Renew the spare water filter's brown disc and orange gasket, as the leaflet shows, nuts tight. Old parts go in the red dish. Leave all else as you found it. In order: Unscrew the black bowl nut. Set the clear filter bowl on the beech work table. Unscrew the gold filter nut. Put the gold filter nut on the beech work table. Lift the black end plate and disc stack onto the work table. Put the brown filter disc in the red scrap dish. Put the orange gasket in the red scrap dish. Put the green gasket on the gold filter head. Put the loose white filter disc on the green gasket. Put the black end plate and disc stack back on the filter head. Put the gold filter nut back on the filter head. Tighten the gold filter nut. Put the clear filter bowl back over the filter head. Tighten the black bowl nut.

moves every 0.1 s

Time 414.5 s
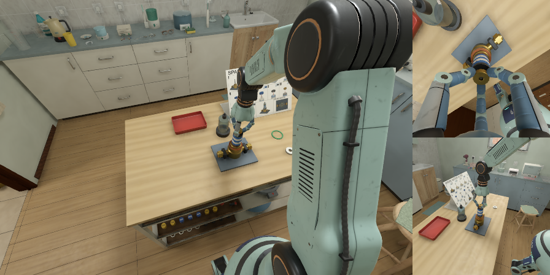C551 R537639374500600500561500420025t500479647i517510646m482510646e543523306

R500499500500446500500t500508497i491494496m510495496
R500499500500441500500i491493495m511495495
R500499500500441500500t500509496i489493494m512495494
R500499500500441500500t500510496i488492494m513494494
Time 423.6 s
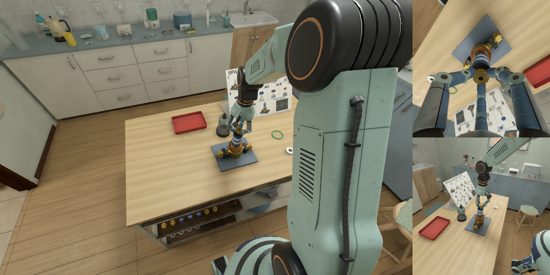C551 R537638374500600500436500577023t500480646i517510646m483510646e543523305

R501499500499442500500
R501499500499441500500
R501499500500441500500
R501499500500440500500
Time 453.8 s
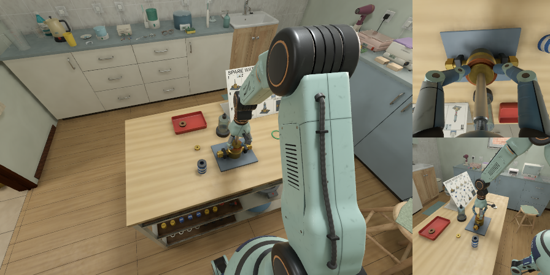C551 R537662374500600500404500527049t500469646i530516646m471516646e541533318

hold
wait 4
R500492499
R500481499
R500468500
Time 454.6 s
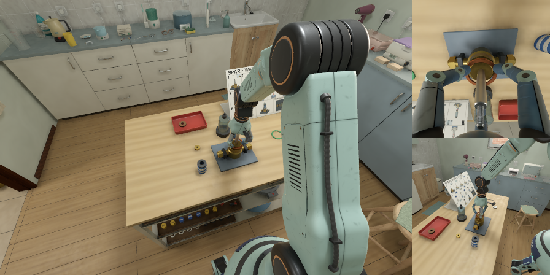C551 R537656374500600500404501527049t500469646i530516646m472516647e541531315

R500459500
R500453500
R500454500
R498463502500500500500
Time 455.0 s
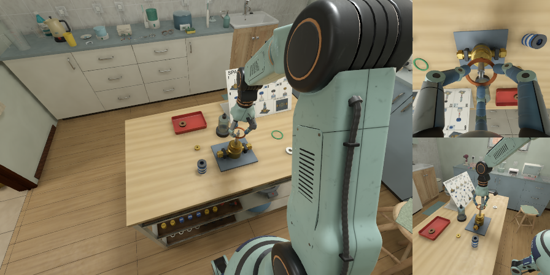C551 R537637374500600500404500527049t500469646i530516646m472516647e542523306

R495471505
R486482514501500500500
R477490523502499500500
R469498530503498501500
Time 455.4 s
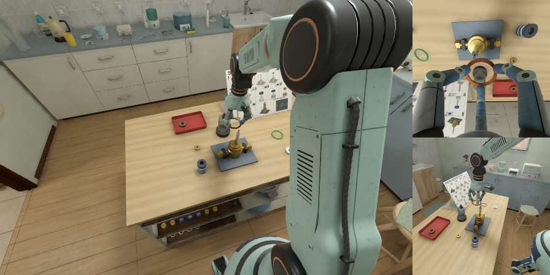C551 R529630381500600502404500526049t500469646i530516646m472516647e541523305

R464504535503498501500
R463510537504499501500
R463514537504500502500
R463516536504500502500
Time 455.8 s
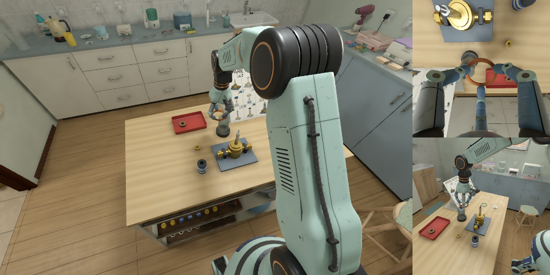C551 R513634397499600507403497525049t500469646i530516646m472516647e534533315

R463519535504500502500
R465521534504500502500
R466524534504500502500
R468526533504501502500
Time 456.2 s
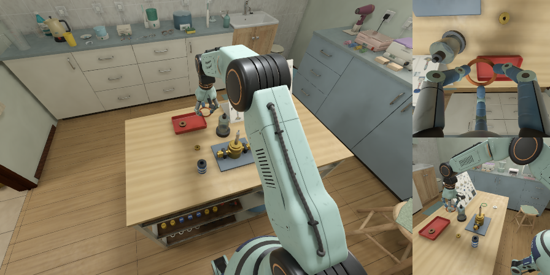C551 R498644412497599511403494525049t500469646i530516646m472516647e526549326

R468529532505502503500
R470533529505502503500
R473537527504502502500
R479539522504502502500
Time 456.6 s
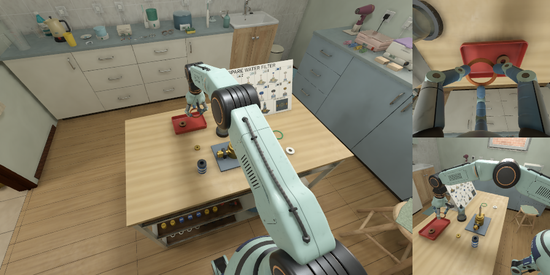C551 R486658424495599516404490528049t500469646i530516646m472516647e519572335

R485537516504502502500
R491529510503502502500
R496522505
R499511502501501501500
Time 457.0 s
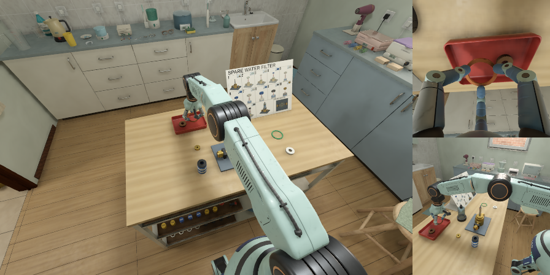C551 R482669428493598519405488530049t500469646i530516646m472516647e517587337

hold
hold
hold
hold
hold
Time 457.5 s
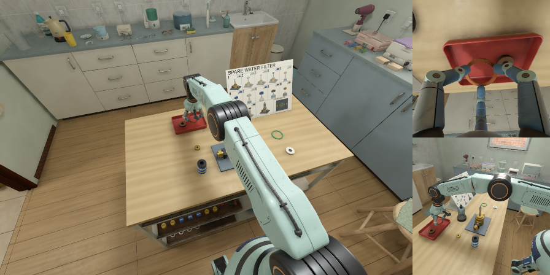C551 R482670428493598519405487530049t500469646i530516646m472516647e517587337

R501506501
R501513501
R501519501
R500521500
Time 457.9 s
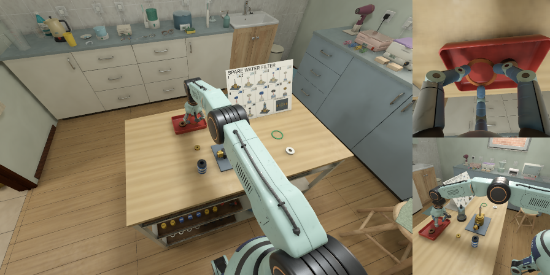C551 R483676428493598519405487530049t500469646i530516646m472516647e517591338

R500518500
R500512500
R500505501
R500502500
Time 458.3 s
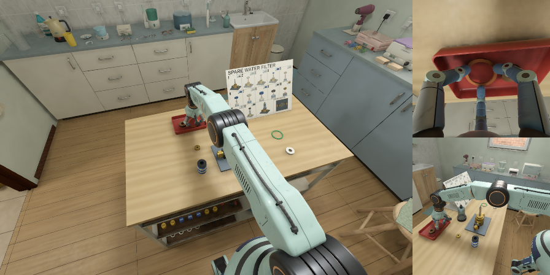C551 R483680429493598519405487530049t500469646i530516646m472516647e517595338

hold
hold
Rt500493500i505503500m495503500
hold
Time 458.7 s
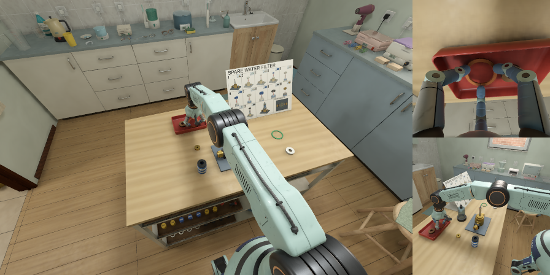C551 R483680428493598519405487530051t500467646i530516646m471516646e517595338

Rt500492501m495503501
Rt500491501i506504501m495503501
Rt500492500i505504500m495503500
Rt500495500i505504501
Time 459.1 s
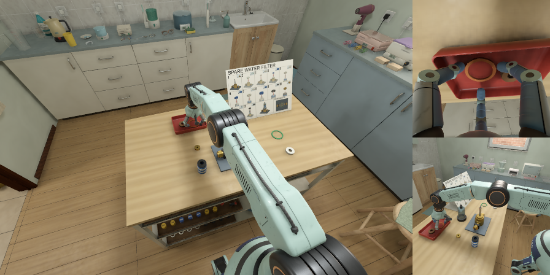C551 R483680428493598519405487530069t500456647i537521646m465520647e517595338

Ri503502500m496503499
hold
Rm498502500
hold
hold
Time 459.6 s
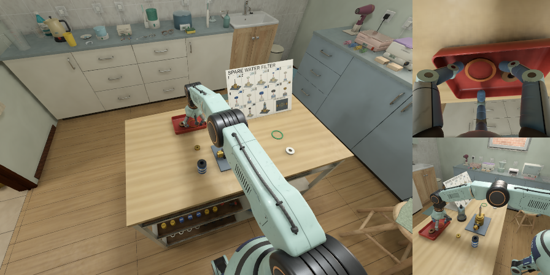C551 R483680428493598519405487530074t500455647i539522647m461522647e517595338

R500491500
R500480500
R500466500
R501457499
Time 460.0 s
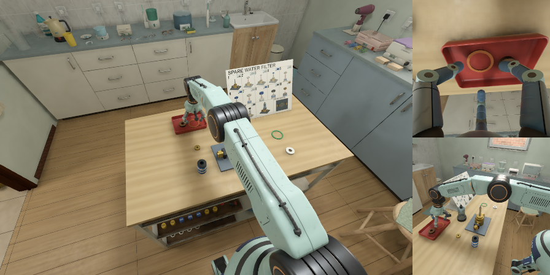C551 R483670429493598520405487530074t500455647i539522647m461522647e517589337

R506450499499501500500
R514450498498502499500
R525453496497503499500
R534460494497505499500
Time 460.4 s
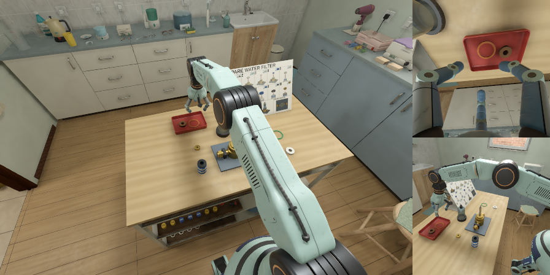C551 R491649427494598517407488534074t500455647i539522647m461522647e520573336

R543469493497506499500
R548479492497507499500
R552487491497507499500
R553493491498508499500
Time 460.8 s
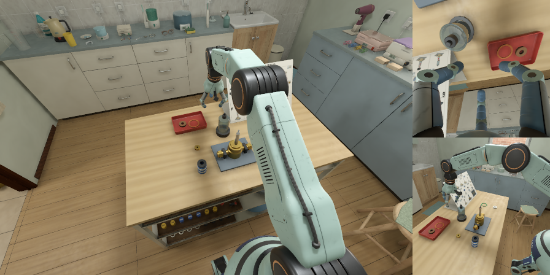C551 R512641423497599514411491544074t500455647i539522647m461522647e530558333

R554499491498509499500
R553503492497508500500
R553506492497508500500
R554509491497509499500
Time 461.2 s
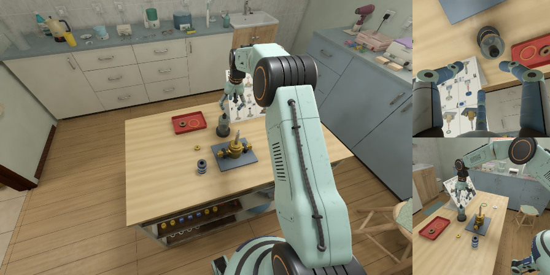C551 R535642420498599511417492555074t500455647i539522647m461522647e541551331

R552511491498509499500
R552513492498509499500
R551515492497509500500
R551517492497509500500
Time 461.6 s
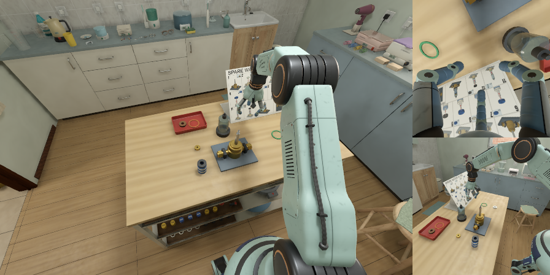C551 R558648416500600508425495566074t500455647i539522647m461522647e551551331

R551518492498509500500
R550520492498509500500
R549522492498508499500
R549523493498508499500
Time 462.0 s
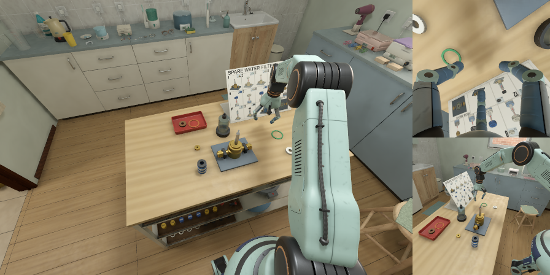C551 R580657412501600505435497576074t500455647i539522647m461522647e562555333

R548525492498509500500
R546527493498508500500
R541528494498507500500
R534527495498506500500
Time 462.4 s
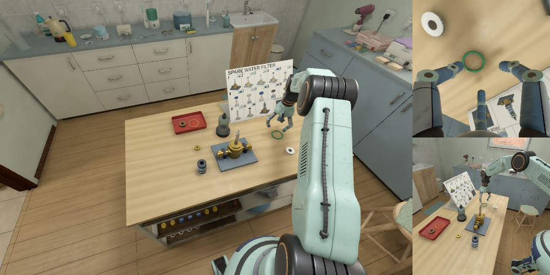C551 R599669409500600501444499583074t500455647i539522647m461522647e573565335

R523524496499504500500
R512518498500502500500
R504509499
R501503500
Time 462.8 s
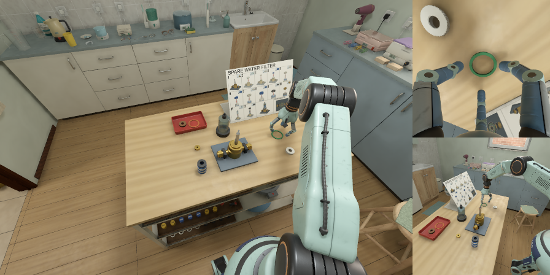C551 R604675408500600500446500584074t500455647i539522647m461522647e577571336

hold
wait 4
R497504498
R495508497
R496513499
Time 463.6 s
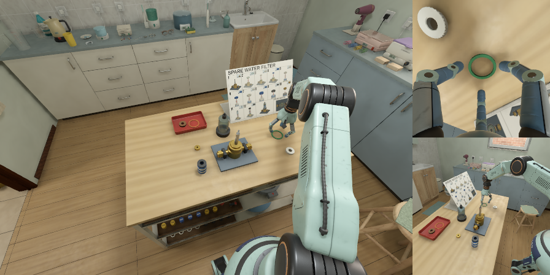C551 R603677407500600500446500584074t500455647i539522647m461522647e576571336

R498516500
R500514500
R500510500
R500505500
